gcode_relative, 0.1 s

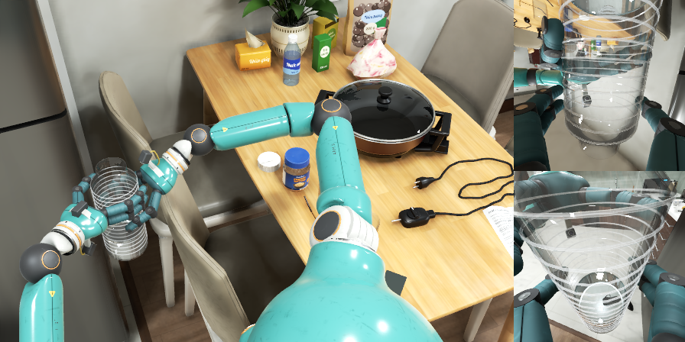R 543 -181 1050, 42 84 -34, 90 -44 1, 83, tips 0 -52 145, 12 48 147, -12 49 147. L 537 -185 1122, 0 -99 -10, 100 0 1, 103, tips 0 62 146, 12 -59 147, -12 -58 147. Camera -60 474 1955, 29 -67 -68, -92 -39 0

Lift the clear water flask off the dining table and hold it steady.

T1 G91 G1 X0.0 Y0.0 Z0.0 A0.0 B0.0 C0.0 S68.7
T2 G91 G1 X0.0 Y0.0 Z0.0 A0.0 B0.0 C0.0 S97.3
T2 M100 (index) 0.0 1.1 0.0
T2 M100 (middle) 0.0 1.1 0.0
